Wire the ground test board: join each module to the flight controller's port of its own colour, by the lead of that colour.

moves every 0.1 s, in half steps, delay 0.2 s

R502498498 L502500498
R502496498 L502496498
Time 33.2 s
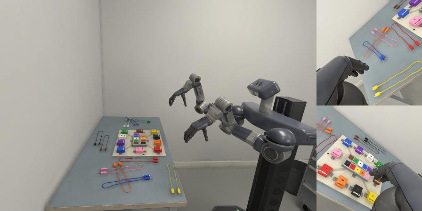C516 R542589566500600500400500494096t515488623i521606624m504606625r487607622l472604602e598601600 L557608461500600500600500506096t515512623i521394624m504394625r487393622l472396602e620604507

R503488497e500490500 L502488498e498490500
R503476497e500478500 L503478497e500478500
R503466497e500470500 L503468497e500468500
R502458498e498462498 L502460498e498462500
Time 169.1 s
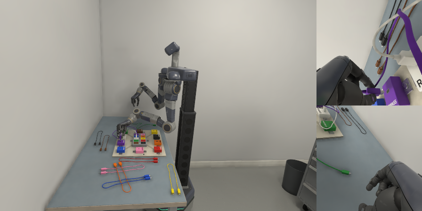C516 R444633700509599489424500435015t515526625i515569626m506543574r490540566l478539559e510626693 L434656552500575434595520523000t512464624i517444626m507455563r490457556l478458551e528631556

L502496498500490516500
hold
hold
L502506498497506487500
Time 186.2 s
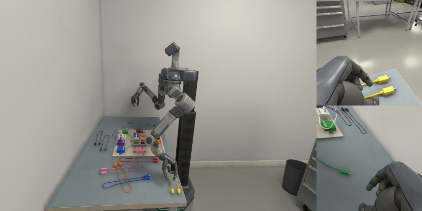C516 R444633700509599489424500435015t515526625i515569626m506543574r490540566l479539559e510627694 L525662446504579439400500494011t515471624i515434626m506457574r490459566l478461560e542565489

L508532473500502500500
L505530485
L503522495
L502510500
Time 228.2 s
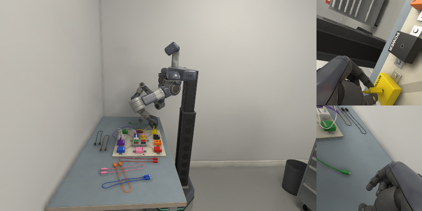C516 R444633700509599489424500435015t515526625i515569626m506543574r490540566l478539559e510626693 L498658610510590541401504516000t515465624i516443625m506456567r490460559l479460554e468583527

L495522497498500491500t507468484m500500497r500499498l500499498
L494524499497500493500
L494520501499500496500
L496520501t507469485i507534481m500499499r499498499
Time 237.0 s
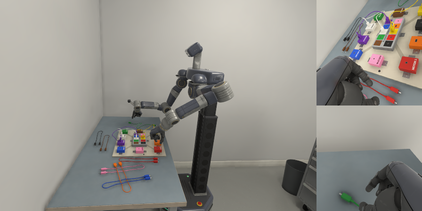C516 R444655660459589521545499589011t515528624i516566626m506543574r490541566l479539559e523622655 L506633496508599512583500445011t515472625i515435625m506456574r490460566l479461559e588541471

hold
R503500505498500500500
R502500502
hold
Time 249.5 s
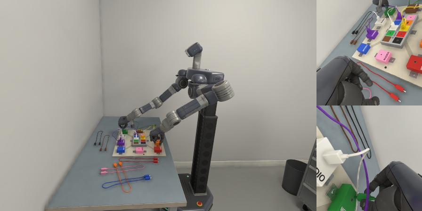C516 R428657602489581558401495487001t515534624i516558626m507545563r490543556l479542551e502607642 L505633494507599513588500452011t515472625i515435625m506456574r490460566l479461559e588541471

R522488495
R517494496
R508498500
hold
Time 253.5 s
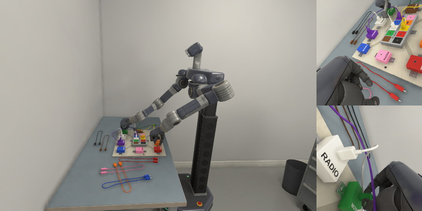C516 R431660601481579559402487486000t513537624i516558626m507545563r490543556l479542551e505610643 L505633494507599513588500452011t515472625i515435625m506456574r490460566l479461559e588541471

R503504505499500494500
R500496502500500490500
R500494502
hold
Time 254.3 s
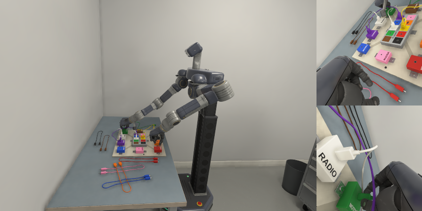C516 R431660601484579559401491486001t515535624i517557626m507545563r490543556l478542551e504609643 L505633494507599513588500452011t515472625i515435625m506456574r490460566l479461559e588541471

Rt502518494i503480493
Rt501512496i501487495m500500502r500499502l500499501
Rt500502499i499498498m500499507r500498506l501499503
Rt499494500i497507499m499500508r500499506l501498506
Rt500493500i498508499r500498508
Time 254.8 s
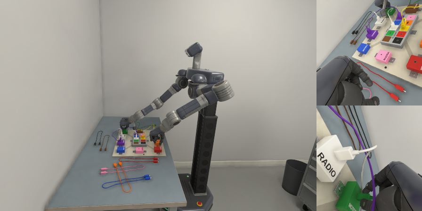C516 R431660601484579559401491486001t516535625i520557627m507545563r490543555l478542550e504609643 L505633494507599513588500452011t515472625i515435625m506456574r490460566l479461559e588541471

R502496502t500493500i498508499m500500505
Rt500497500i498504500l500500502
Ri499501500m500499503
R502498500t500501500r500500501l500500502
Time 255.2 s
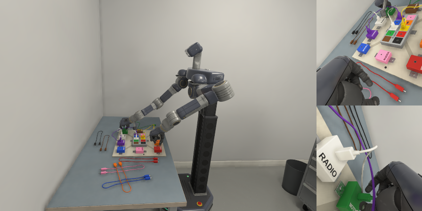C516 R431660601485579559401491486011t515528625i515565625m506544572r490540565l479540556e504609643 L505633494507599513588500452011t515472625i515435625m506456574r490460566l479461559e588541471

R504488493i500499500
R507474485
R513460480l500499501
R519448480
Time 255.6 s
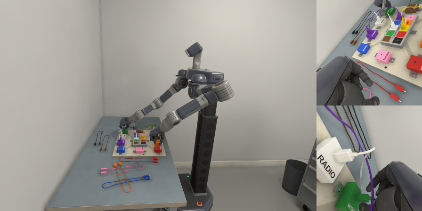C516 R431658600485579559401491486011t515528625i515566625m506543574r490540566l478540558e504609642 L505633494507599513588500452011t515472625i515435625m506456574r490460566l479461559e588541471

R518432492498496500500
R516422510494490499500e490492537
R526420532491478496500
R539420547485468493500
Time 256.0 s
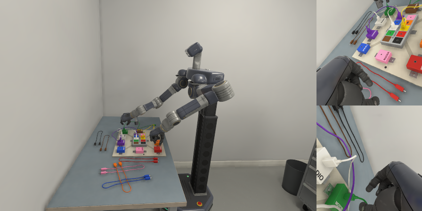C516 R434645597483580557402491484011t515528625i515566626m506543574r490540566l478539559e503607642 L505633494507599513588500452011t515472625i515435625m506456574r490460566l479461559e588541471

R548428560480458489500
R557438568478450487500
R560452573479444483500e576524601
R560464573480442481500e581516590
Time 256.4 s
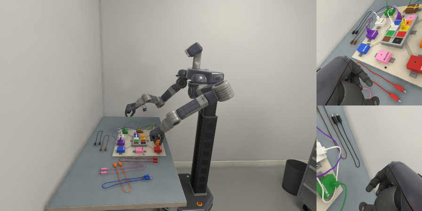C516 R443629607475588541409493459011t515528625i515566626m506543574r490540566l478539559e508611661 L505633494507599513588500452011t515472625i515435625m506456574r490460566l479461559e588541471

R558476572480444479500e576510574
R556486572481444475500
R556494572485444474500
R554500571488442473500
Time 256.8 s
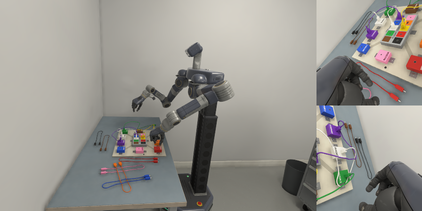C516 R456622621475596516434496425011t515528625i515566626m506543574r490540566l478539559e525615681 L505633494507599513588500452011t515472625i515435625m506456574r490460566l479461559e588541471

R554508569490442471500
R552516569492444472500
R553524567494444470500
R553532565499442469500e494462538
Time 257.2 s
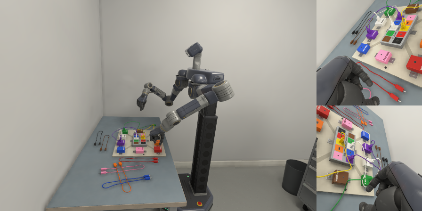C516 R468623636491600501472498404011t515528625i515566626m506543574r490540566l478539559e534613690 L505633494507599513588500452011t515472625i515435625m506456574r490460566l479461559e588541471

R553548565503442470500e493444552
R551564565505444470500e488438553
R547582556506450475500e484440544
R539596546506460481500e482454527
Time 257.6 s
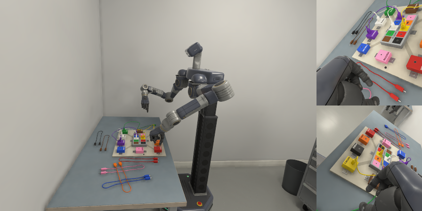C516 R481632650513599502515500401011t515528625i515566626m506543574r490540566l478539559e535605699 L505633494507599513588500452011t515472625i515435625m506456574r490460566l479461559e588541471

R528594531507472487500e482476508
R515582516504486493500e487500493
R507554506500494498500
R503522503
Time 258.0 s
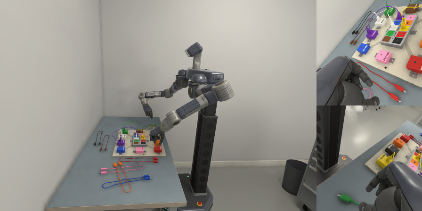C516 R489652659525596511541500409011t515528625i515566626m506543574r490540566l478539559e532596705 L505633494507599513588500452011t515472625i515435625m506456574r490460566l479461559e588541471

R502502500
hold
hold
hold
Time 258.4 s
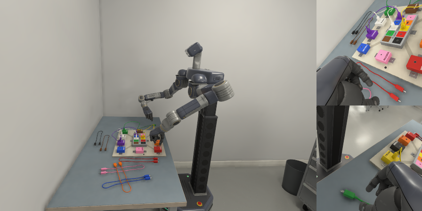C516 R489657659525596511543499410011t515528625i515566626m506543574r490540566l478539559e531597704 L505633494507599513588500452011t515472625i515435625m506456574r490460566l479461559e588541471

R510510500
R522520501
R528530502
R528536502500498500500
R522540503
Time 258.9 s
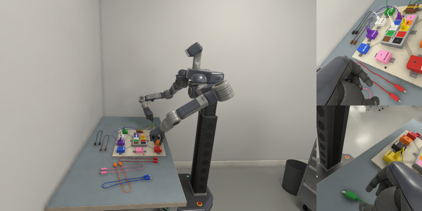C516 R490659659525596511542500409011t515528625i515566626m506543574r490540566l478539559e533599704 L505633494507599513588500452011t515472625i515435625m506456574r490460566l479461559e588541471

R514538501500498500500
R508532502
R504522501e496502499
R504510501
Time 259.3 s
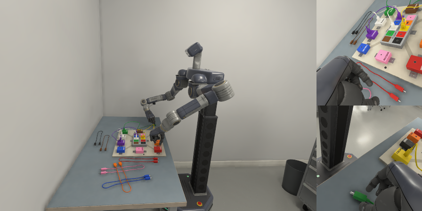C516 R496668660525596512544500410011t515528625i515566626m506543574r490540566l478539559e537602702 L505633494507599513588500452011t515472625i515435625m506456574r490460566l479461559e588541471

hold
hold
R502502500t500505500i500495500
R502502500500500500500i501494500
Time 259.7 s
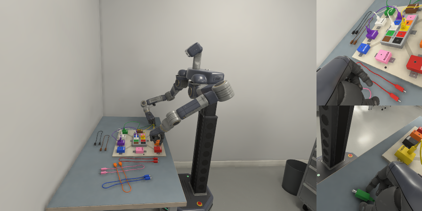C516 R496670660525596512544500410011t515528625i515566626m506543574r490540566l478539559e536602702 L505633494507599513588500452011t515472625i515435625m506456574r490460566l479461559e588541471

Rt501506500i501494500
Rt500507500i501494500
Rt500507499i500494500
Rt500508499i500494500
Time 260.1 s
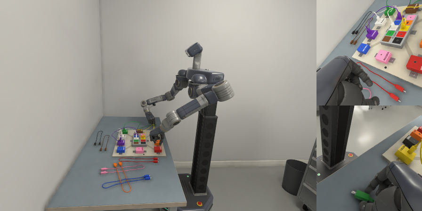C516 R496670660525596513544501410006t515530625i516560626m506543574r490540566l478539559e536602702 L505633494507599513588500452011t515472625i515435625m506456574r490460566l479461559e588541471

Rt500506499i500496499
Rt501511497i502491497m500500498r500500498l501500499
Rt501517494i502487494m500500497r500500497l501501497
Rt501519494i502485494m500500497
R502500498t501519494i503485494m500500497r500500497l501500497
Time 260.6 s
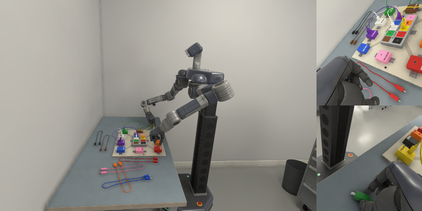C516 R496670660524596513544501410002t515532626i516556626m506543574r490540566l478539559e536602702 L505633494507599513588500452011t515472625i515435625m506456574r490460566l479461559e588541471

R500480498m500500497r500500497l500500498
R497454495498500502500m500500497l500500498
R488426487497504503500t501513496i501488496m500500497r500500497l500500498
R477408476497508505500t501509498i499492498m500500497l500501498
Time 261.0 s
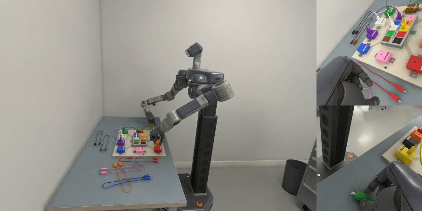C516 R496669660525596512544500410001t515534625i517556626m506543570r490540562l479539555e536602702 L505633494507599513588500452011t515472625i515435625m506456574r490460566l479461559e588541471

R459406462495510511500i500491497m500500497r500501497e475474509
R446412449495514515500t502510497i502489496m500500497l500501499e463474502
R436426437494516517500t502512496i502487495m500501498l500501499e457484490
R429440431492518519500t502514496i502487495m500501498r500501499l500501499e452490483
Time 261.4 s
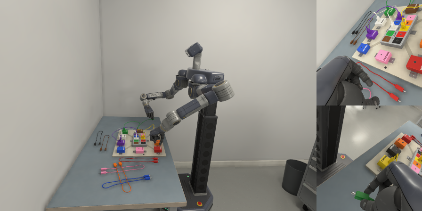C516 R490651654520598509539500408001t514534625i516557626m506544566r490540559l479540553e534598705 L505633494507599513588500452011t515472625i515435625m506456574r490460566l479461559e588541471

R426452428491520521500t502515495i502486495m500501498r499501499l500501499e451490479
R424462426493520521500t502517495i503484494r499501499e452492475
R421472423495522523500r500501499l500500499e449494470
R419480421497522524500r500501499e450496466
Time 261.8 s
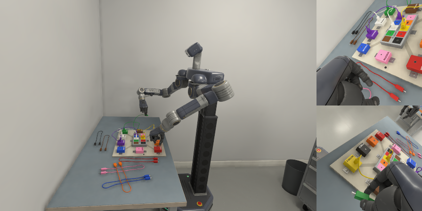C516 R473636639507600502526500404002t515534625i516557626m506545564r490542557l478542552e524594702 L505633494507599513588500452011t515472625i515435625m506456574r490460566l479461559e588541471

R417490420496522526500r500501499e451498461
R418498418496522526500e454498457
R418506418498522526500e454498451
R417514420500522527500e455498445
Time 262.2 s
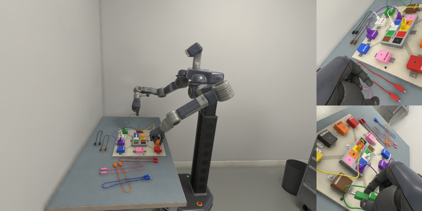C516 R455632621490599499510500401001t515534625i517557626m506545563r490543556l478542551e512593694 L505633494507599513588500452011t515472625i515435625m506456574r490460566l479461559e588541471

R419524421500520527500e456500439
R421534423501520525500e459502434
R422546425503520523500
R428560429503520523500
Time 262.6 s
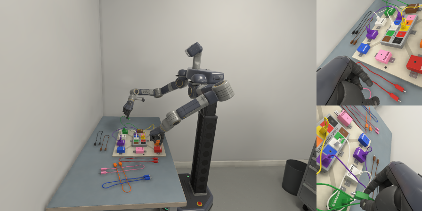C516 R435634602472596502494500400001t515534625i517557626m506545563r490543556l478542551e502592682 L505633494507599513588500452011t515472625i515435625m506456574r490460566l479461559e588541471

R440578439503516521500
R451588454502512517500
R471582475502508511500
R487566493503504507500
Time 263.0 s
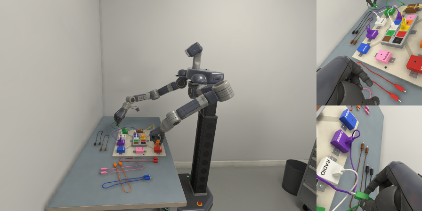C516 R419647586459591509480500402001t515534625i517557626m506545563r490543556l478542551e495594665 L505633494507599513588500452011t515472625i515435625m506456574r490460566l479461559e588541471

R498540502
Rt503515496i502486495
R503502505500500502500t502510497i501490497
Rt502509497i500491497
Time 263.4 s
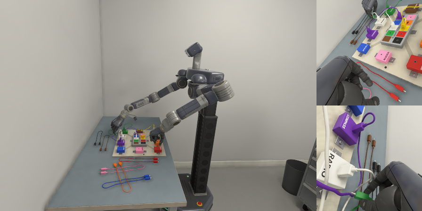C516 R414660582455588511476500403001t515534625i517557626m506545563r490543556l478542551e496598655 L505633494507599513588500452011t515472625i515435625m506456574r490460566l479461559e588541471

Rm500500501r500500501l501500501
Ri501490497m500500502
Rt501509498
R504508501500500498500e495496493
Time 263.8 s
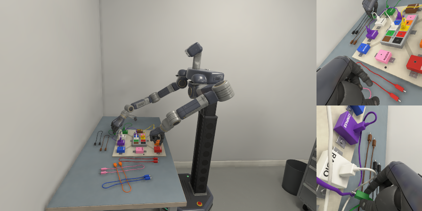C516 R414661582454588511476500403002t516534625i516557626m506545563r490543556l478542551e496598656 L505633494507599513588500452011t515472625i515435625m506456574r490460566l479461559e588541471

R504518501498500498500e496498489
R504522501498500498500
R506522501499500496500
R511508498499500496500
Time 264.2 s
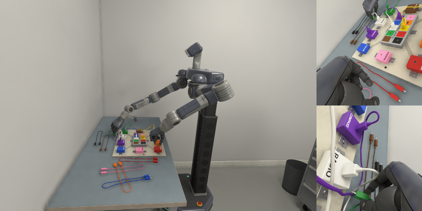C516 R414663582455589511476500403002t516534625i516557626m506545565r490543557l479542552e495598655 L505633494507599513588500452011t515472625i515435625m506456574r490460566l479461559e588541471

R516496500499500496500
R518492500499500496500
R521492498499500496500
R521492498499500496500
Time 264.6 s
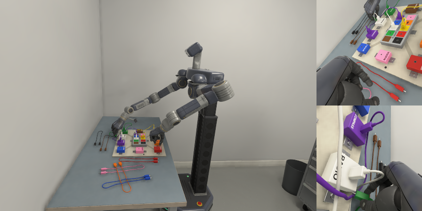C516 R416665582458590510476500403002t515534625i516557626m506545565r490543557l479542552e496599654 L505633494507599513588500452011t515472625i515435625m506456574r490460566l479461559e588541471

R519496498499500494500
R513498499499500496500t500511497r500499501l500499501
hold
hold
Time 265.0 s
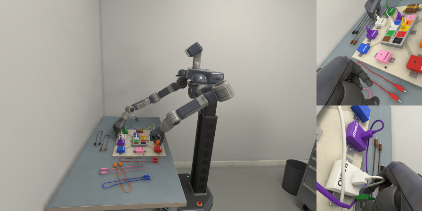C516 R420664581461592510476501403002t515534625i516557626m506545565r490543557l479542552e497599656 L505633494507599513588500452011t515472625i515435625m506456574r490460566l479461559e588541471

hold
hold
hold
R500480502t502512496i502489496r500501499
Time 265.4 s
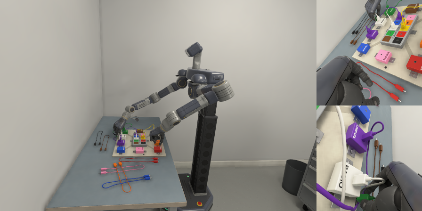C516 R421664581462592510476500403002t514534625i516557626m506545565r490542558l478541553e497599656 L505633494507599513588500452011t515472625i515435625m506456574r490460566l479461559e588541471

R500458500m500500499l500501499
R504430499r500501498
R511410496500498502500e484468527
R525398491500494502500m500500499
